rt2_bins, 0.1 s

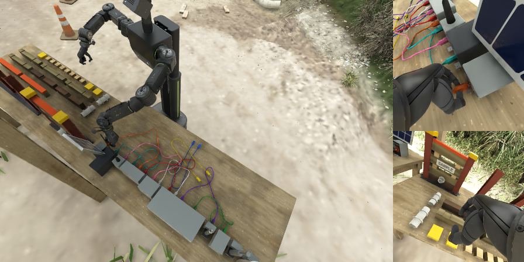R 391 -349 171, -2 26 -96, 100 9 1, 15, tips 14 20 91, 14 59 92, 5 37 62, -9 34 55, -19 34 49. L 649 260 37, 36 -28 -89, 22 -90 37, 3, tips 13 -28 90, 15 -49 92, 5 -37 53, -8 -35 48, -18 -34 43. Base. Camera 734 997 1182, -43 -31 -85, -69 72 9

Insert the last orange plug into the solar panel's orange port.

0 128 128 128 128 128 128 207 128 128 128 128 128 128 128 128 128 128 128 128 128 128 128 130 128 128 128 128 128 255 128 128 128 128 128 128 128 128 128 128 128 128 128 128 128 128 128 128
